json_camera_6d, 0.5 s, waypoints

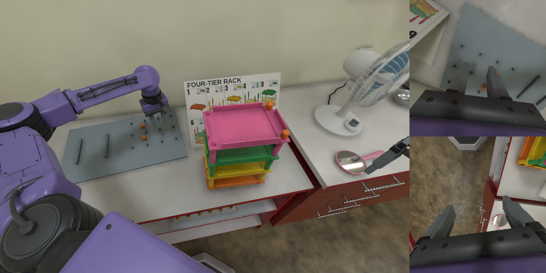R 366 97 331, 0 63 78, -49 -68 55, 94. L -188 -59 746, 0 63 78, -87 39 -32, 38. Base. Head 27 51. Camera 691, 0 -63 -78
{"right": {"position": [0.366, 0.097, 0.331], "rotation": [-0.874, 0.377, -0.308, -0.486, -0.680, 0.548], "gripper": 0.094}, "left": {"position": [-0.188, -0.059, 0.746], "rotation": [0.500, 0.672, -0.546, -0.866, 0.387, -0.317], "gripper": 0.038}, "base": [0.000, 0.000, 0.000], "head": [0.465, 0.891]}

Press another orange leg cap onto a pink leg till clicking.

{"right": {"position": [0.366, 0.097, 0.332], "rotation": [-0.874, 0.377, -0.307, -0.486, -0.680, 0.549], "gripper": 0.094}, "left": {"position": [-0.289, -0.017, 0.827], "rotation": [0.501, 0.674, -0.543, -0.866, 0.387, -0.317], "gripper": 0.038}, "base": [0.000, 0.000, 0.000], "head": [0.465, 0.891]}
